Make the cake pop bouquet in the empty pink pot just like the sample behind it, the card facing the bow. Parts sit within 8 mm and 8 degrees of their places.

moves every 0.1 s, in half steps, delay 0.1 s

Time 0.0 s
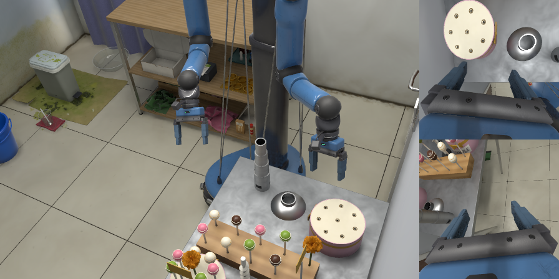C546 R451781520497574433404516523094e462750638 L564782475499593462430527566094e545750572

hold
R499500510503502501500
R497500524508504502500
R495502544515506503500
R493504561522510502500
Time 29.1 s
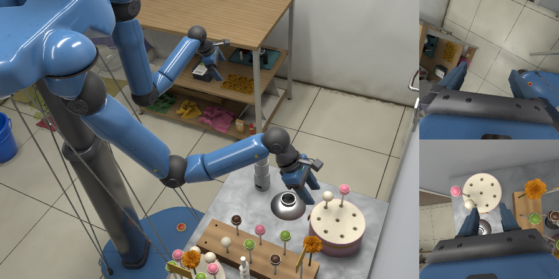C546 R541764438545587479454502411046e438743454 L481782629532593520482527405094e410750561

R413524443495512496500
R421536448496512497500
R433542453496510497500
R460538465496506497500
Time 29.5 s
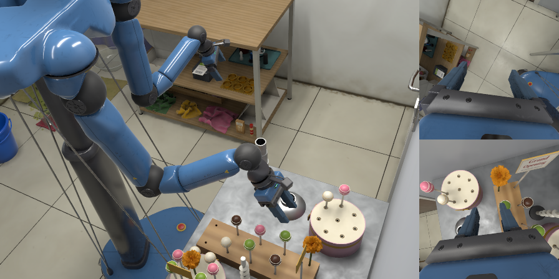C546 R523770426545585473446502416046e420748454 L480782629532593520482527405094e410750561

R486530478497504499500
R499520489
hold
R502502499
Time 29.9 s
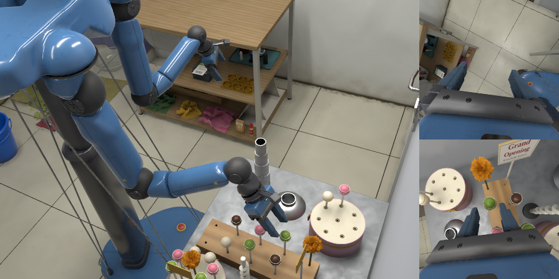C546 R519775422545584470444501417046e417749454 L481782629532593520482527405094e410750561

R500500500
hold
hold
hold
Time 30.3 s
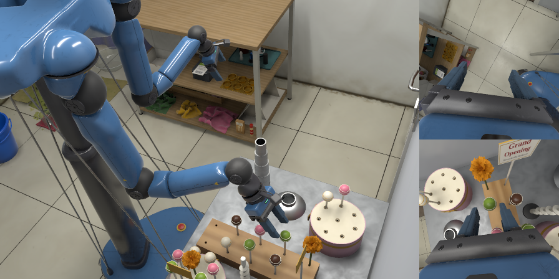C546 R519776422545584470444501417046e417749454 L480782629532593520482527405094e410750561

R510520492498500501497
R519540485
R523540483
R518530488499498498500
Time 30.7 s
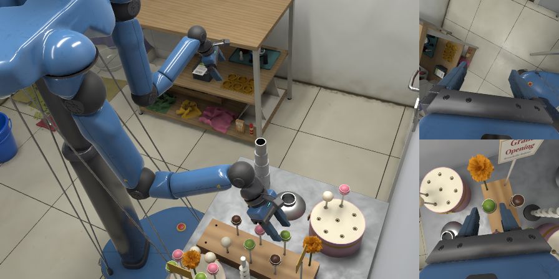C546 R522781420545584470444500417043e420748453 L480783629532593520482527405094e410750561

R510518494499498498497
hold
R498498501500500500497
hold
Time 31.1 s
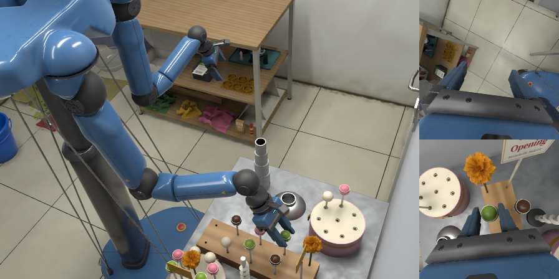C546 R524784419546584470445500417037e420748453 L481782629532593520482527405094e410750561

R500500500500500500497
hold
R499500498500502500497
hold
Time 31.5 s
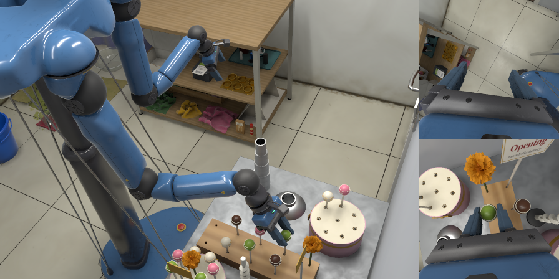C546 R524784419545584470445500417034e420748453 L481782629532593520482527405094e410750561

hold
hold
R500500500500498500497
hold
hold
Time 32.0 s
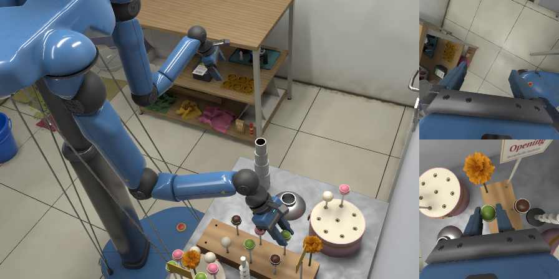C546 R524784419546584470445500417031e420748453 L481782629532593520482527405094e410750561

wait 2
R500498500500502500497
R500498500500502500496
R500500500500500500508
hold
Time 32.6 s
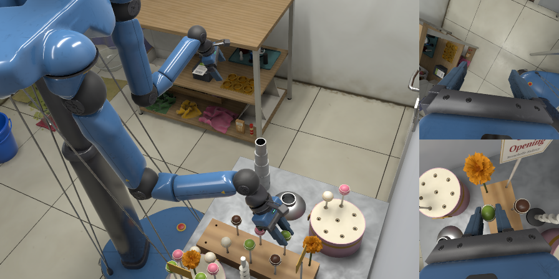C546 R524784419545584469444500417029e420748453 L481782629532593520482527405094e410750561

R500500500500500500508
hold
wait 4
R498478501
R498454501
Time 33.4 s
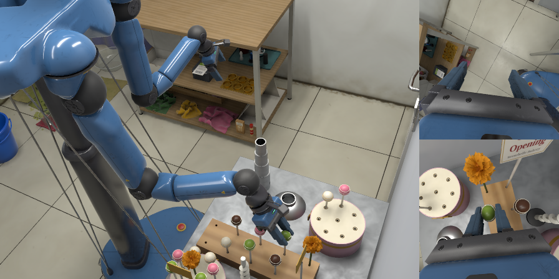C546 R524783419545584469444500417029e420748453 L481782629532593520482527405094e410750561

R500430500
R503414501
R506414503500498500500
R515428506500496500500
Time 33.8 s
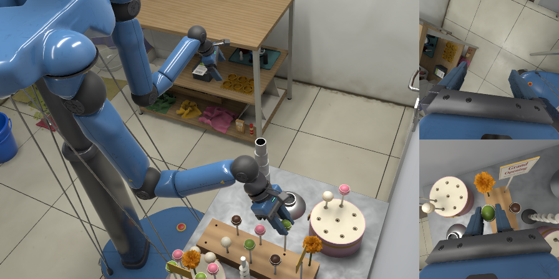C546 R525766419546584470445500416028e425747452 L480782629532593520482527405094e410750561

R533448514500494500500
R555464524498490501500
R574480534498488501500
R586490539500486500500
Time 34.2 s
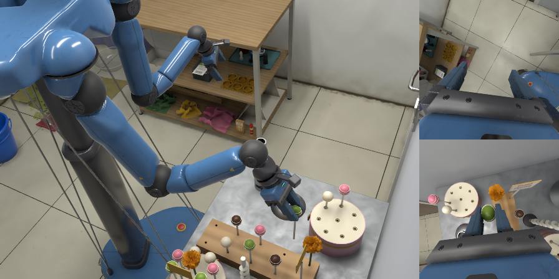C546 R536757424547584472451499413028e437743451 L480782629532593520482527405094e410750561

R592494543502486499500
R592492543501486497500
R591490541499488498500
R590490542500488500500
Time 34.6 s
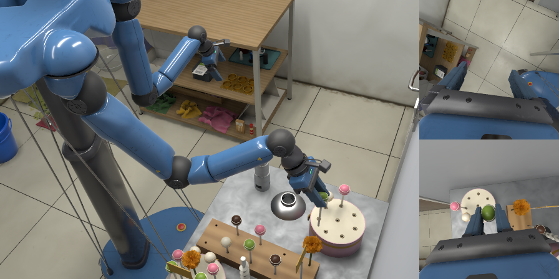C546 R556756433550584477460499409028e452735453 L481782629532593520482527405094e410750561

R591492543500488500500
R591496543499488498500
R583502538501490497500
R570508532501492497500
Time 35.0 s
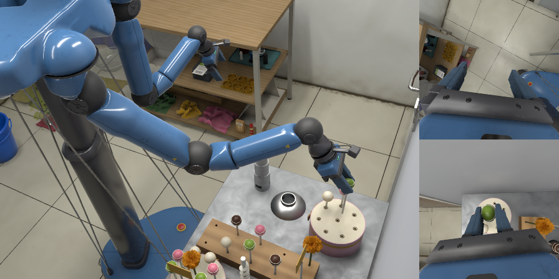C546 R576755442551584481467499405028e467723455 L481783629532593520482527405094e410750561

R546514520
R522518511500498500500
R506514503
R500506500
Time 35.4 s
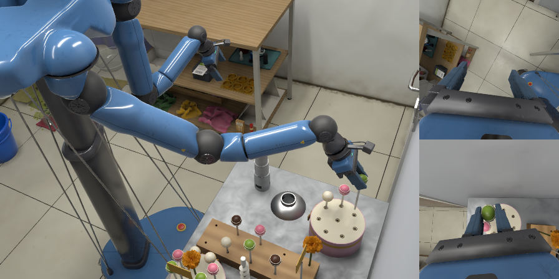C546 R582758445552584482469498405028e472717456 L481783629532593520482527405094e410750561

hold
hold
hold
R502508499
R503520498
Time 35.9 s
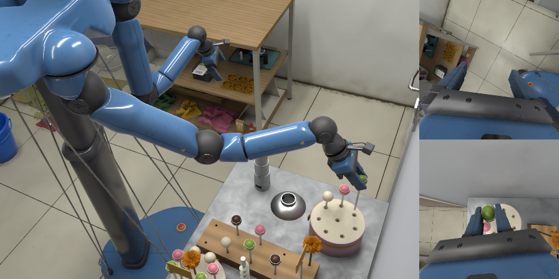C546 R582759445552583482469499405028e472717456 L481782629532593520482527405094e410750561

R501536497
R499548498
R500550500
R500544500
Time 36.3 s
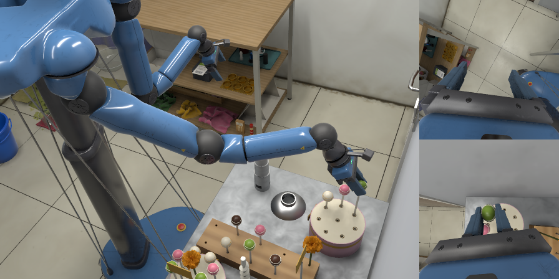C546 R583768445552584482469499405028e472717456 L481782629532593520482527405094e410750561

R500536500
R498528501
R498514501
hold
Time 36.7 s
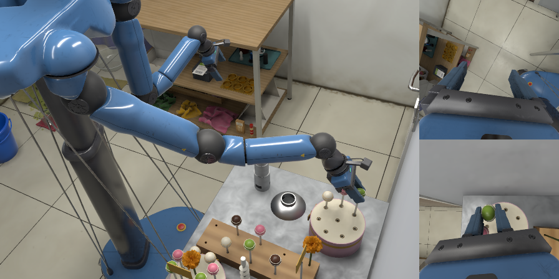C546 R583775445552584482469499405028e473716456 L481782629532593520482527405094e410750561

hold
R500500500500500500518
hold
hold
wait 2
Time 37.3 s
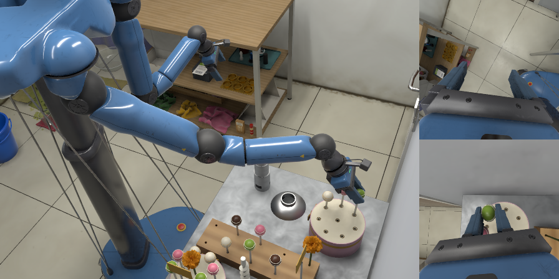C546 R583775445552583482469499405033e473716456 L481782629532593520482527405094e410750561

hold
hold
hold
hold
hold
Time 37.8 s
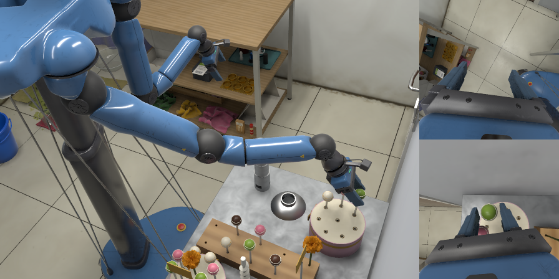C546 R583775445552583482469499405046e473716456 L481782629532593520482527405094e410750561

R488480502
R473462506
R455454505503502501500
R436452497504506500500
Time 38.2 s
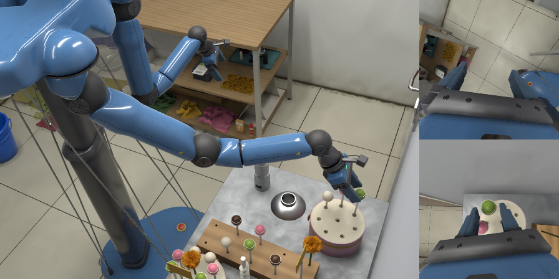C546 R577769446552584482469499405046e467723456 L481783629532593520482527405094e410750561

R417460482504510503500
R404472471505510504500
R401480466504512503500
R399486462502512503500
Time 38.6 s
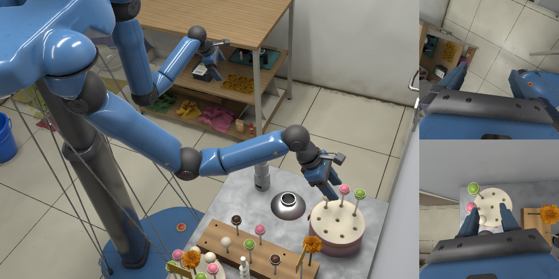C546 R557761441550585481462502408046e452735455 L481782629532593520482527405094e410750561

R399492462502512503500
R396498462502512503500
R396506462503512505500
R399516462501512506500
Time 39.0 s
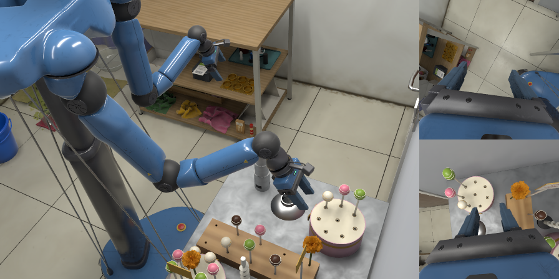C546 R535761433546586479454503411046e435743453 L481782629532593520482527405094e410750561

R399522462500512504500
R399526462500512504500
R400528464500512504500
R400528464500514504500
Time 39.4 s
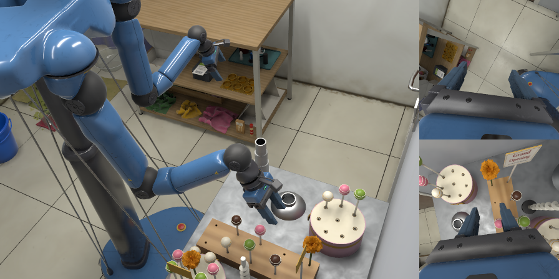C546 R512766425541588475447502416046e417749453 L481782629532593520482527405094e410750561

R406530463500514504500
R417532466500514504500
R442530475500510504500
R470526483499506503500
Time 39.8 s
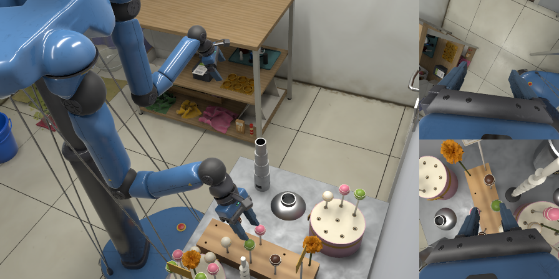C546 R495773418537589472439501421046e403750456 L480782629532593520482527405094e410750561

R490518490
R497508495
hold
R500500500
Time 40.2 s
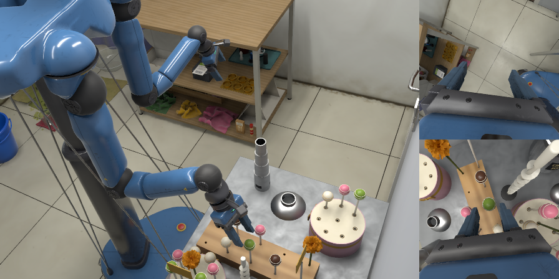C546 R493775416536589472438500422046e401750457 L481783629532593520482527405094e410750561

hold
hold
R507510496501500502497
R512524493501500502496
R515534490
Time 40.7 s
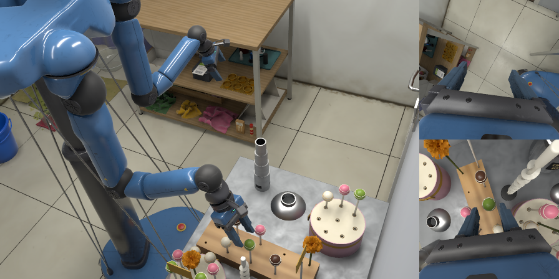C546 R494777416535589472438500422046e402750456 L480782629532593520482527405094e410750561

R514536488502500499497
R511528491
R508518493499500498497
R503510496
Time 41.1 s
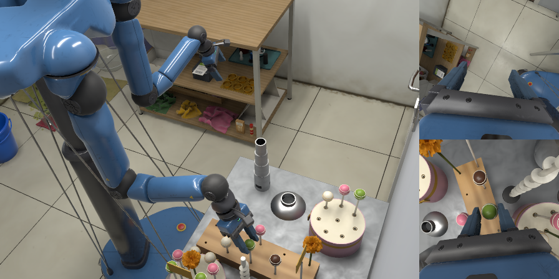C546 R497784414535589473438500422036e403750456 L481782629532593520482527405094e410750561

R499502498500500500497
hold
R500500500500500500497
hold
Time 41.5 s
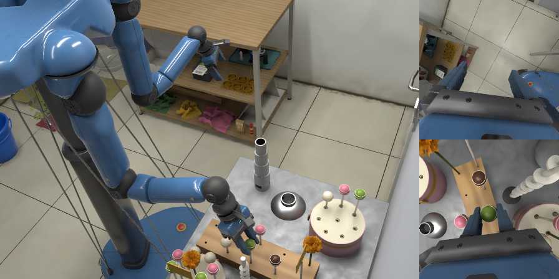C546 R497785413535589472438500422033e403750456 L481782629532593520482527405094e410750561

hold
hold
hold
R500498500500500500497
R500498500500500500496
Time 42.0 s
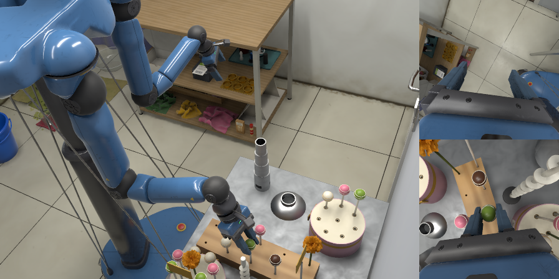C546 R497784413535589472438500422031e403750456 L481782629532593520482527405094e410750561

R500500500500500500508
hold
R500500500500500500508
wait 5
R500476500
R500448500
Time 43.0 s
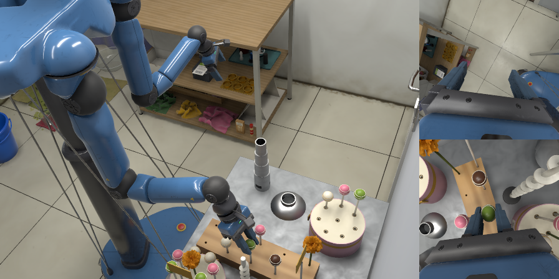C546 R497783413535589472438500422029e403750456 L481782629532593520482527405094e410750561

R500422500
R503406501
R511414503
R524430507
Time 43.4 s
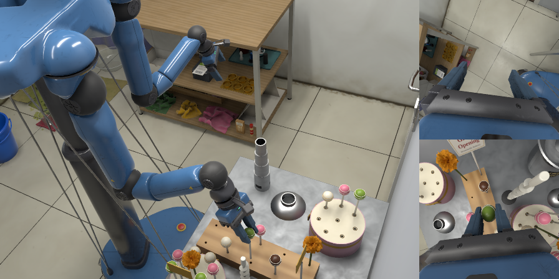C546 R498765414536589472438500422029e411749453 L480782629532593520482527405094e410750561

R549452514500496500500
R576472522500492500500
R594486525500492500500
R603492525499492498500
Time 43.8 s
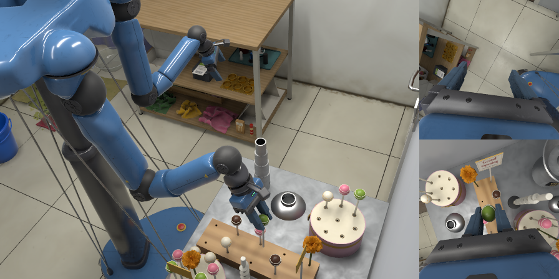C546 R513757418536589474441500419029e426746450 L480782629532593520482527405094e410750561

R606494521499494498500
R605492517499496498500
R607490511
R608492509
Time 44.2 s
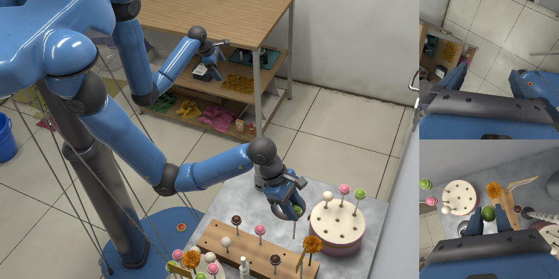C546 R537756422537589474444500417029e444739449 L481782629532593520482527405094e410750561

R607494511
R605496515499498498500
R598500516
R588506515
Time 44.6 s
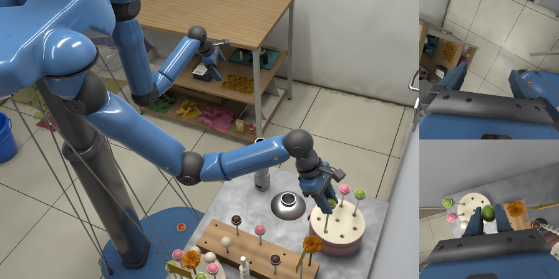C546 R560755425537589474444499417029e462727449 L481782629532593520482527405094e410750561

R558514509
R528520505
R510516501
R502506499
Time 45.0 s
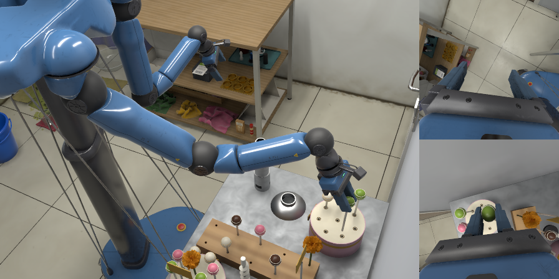C546 R569759426538589474445499417029e468721450 L481783629532593520482527405094e410750561

R499502498
hold
hold
R500508500
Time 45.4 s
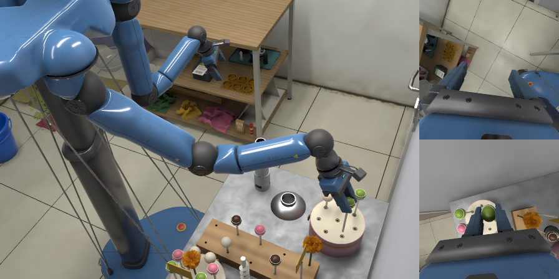C546 R569759426538589474445500417029e468721450 L481782629532593520482527405094e410750561

R500520500
R500536500
R500548500
R500550500
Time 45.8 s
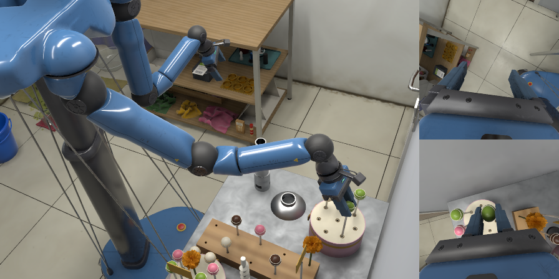C546 R569766426538589474445500417029e467722450 L481782629532593520482527405094e410750561

R500546500
R500536500
R497526499
R497514499
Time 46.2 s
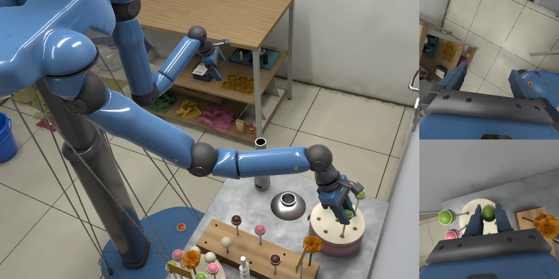C546 R569775426538589474445500417029e467722450 L481782629532593520482527405094e410750561

hold
hold
R500500500500500500510
R500500500500500500509
hold
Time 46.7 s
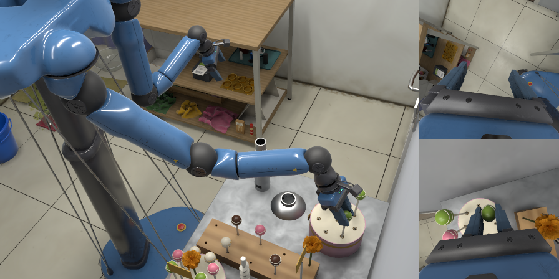C546 R569775426538589474445500417029e467723450 L481782629532593520482527405094e410750561

hold
hold
hold
hold
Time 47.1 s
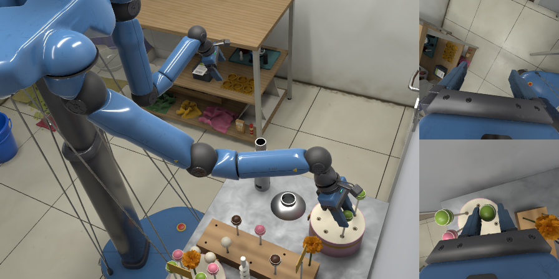C546 R569775426538589474445500417038e467723450 L481782629532593520482527405094e410750561

hold
R492480507
R483462510
R466454510501500497500
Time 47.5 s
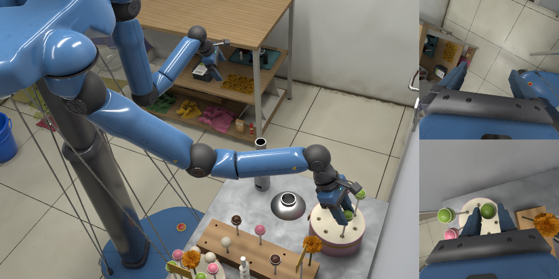C546 R567771427538589474445500417038e465725450 L481783629532593520482527405094e410750561

R450454505501498493500
R427462492501498493500
R410474482499500494500
R404488471497500495500
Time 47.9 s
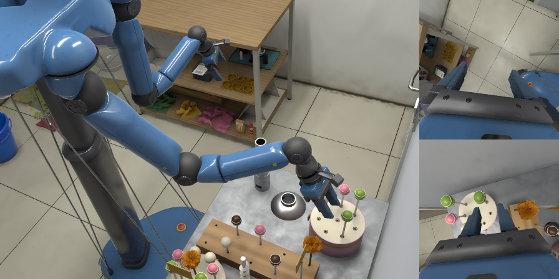C546 R552763426543586475446503416038e451736451 L481783629532593520482527405094e410750561

R405500461497500495500
R409512452496502493500
R414522445494504494500
R429532434495506496500
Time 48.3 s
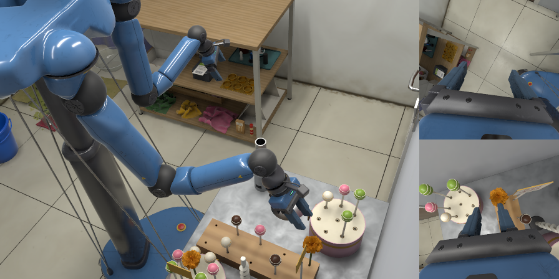C546 R532765416547583471445503417038e431745450 L481782629532593520482527405094e410750561

R446540427495506496500
R468546431494504497500
R488550441494504497500
R504544459495502498500
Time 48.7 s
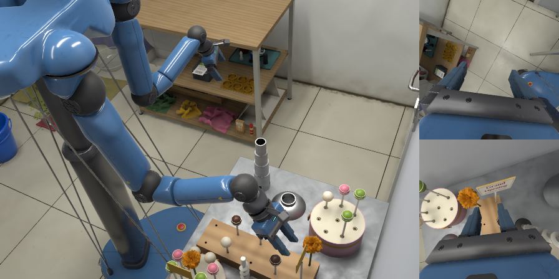C546 R524775401549581467442502419038e423747449 L480782629532593520482527405094e410750561

R510532476496498497500
R509516488
R503506496
R500500500498500501500
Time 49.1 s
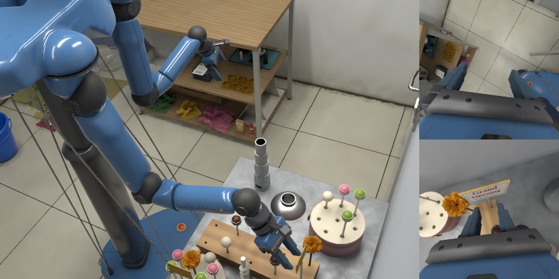C546 R526780398550580466443501418038e424747448 L481782629532593520482527405094e410750561

R500500500
hold
hold
R507512496500500500488
R513526490
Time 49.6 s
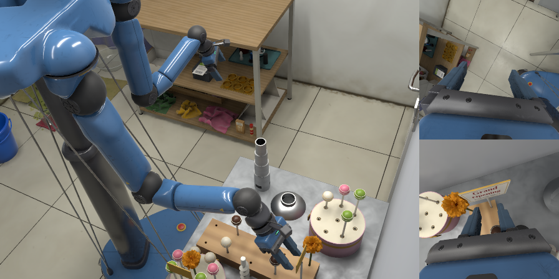C546 R526780398550580465443500418038e424747448 L481782629532593520482527405094e410750561

R517536486
R521536484
R518530488
R511520491
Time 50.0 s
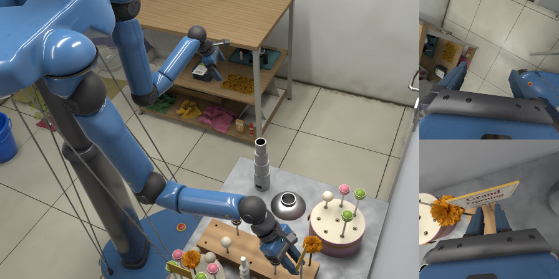C546 R530788395549580465443500418026e428746446 L481782629532593520482527405094e410750561

R507508496
R502500499
hold
hold
